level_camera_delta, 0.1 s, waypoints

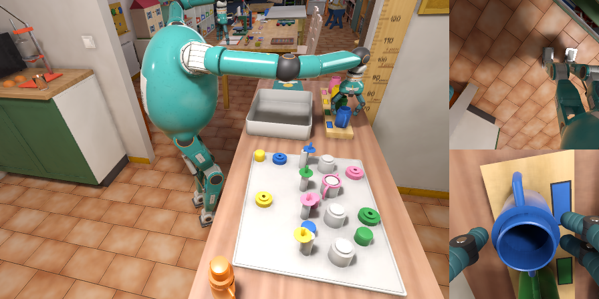R 494 549 947, 1 100 0, -94 0 34, 65, tips 0 -42 145, 12 40 147, -12 41 147. L -31 376 1607, 0 100 -1, 36 -1 -93, 126, tips 0 75 145, 12 -74 147, -12 -74 147. Base. Camera 1475, -4 61 79, 100 6 0

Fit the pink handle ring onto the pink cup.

R500494500500500500508t500496500i500504500m500504500 L500501500501500500500 B500500500
